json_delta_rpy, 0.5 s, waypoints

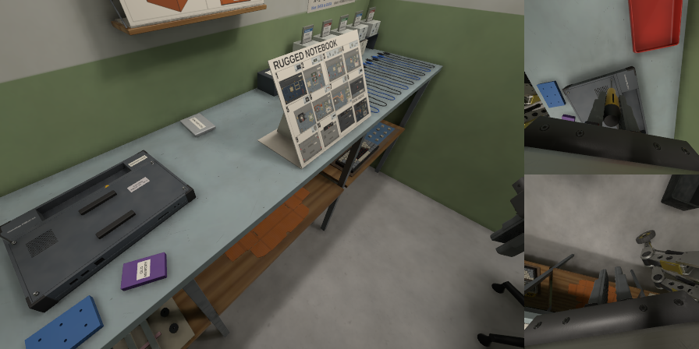R 270 -399 977, 0 0 -100, -95 31 -1, 13. L 335 501 1022, 0 0 -100, 95 32 0, 21. Base. Camera 120 -2 1306, 69 -2 -72, -3 -100 0

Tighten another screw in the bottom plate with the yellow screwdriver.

{"right": {"rotation": {"roll": 0.2, "pitch": 0.3, "yaw": 0.2}}, "left": {"position": {"x": 0.2, "y": -0.4, "z": -5.8}, "grip": 0.00}, "base": {"forward": -0.4, "left": 0.0, "turn_left": 0.0}}
